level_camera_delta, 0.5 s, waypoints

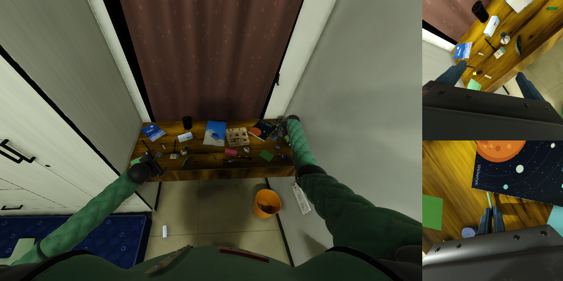R 486 887 785, -29 95 10, 32 0 95, 7. L -286 700 463, 5 65 76, 57 60 -56, 110. Base. Camera 911, 0 76 65, 100 0 0

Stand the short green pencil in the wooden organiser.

R489419502506495495494 L500499499500500500500 B500500500
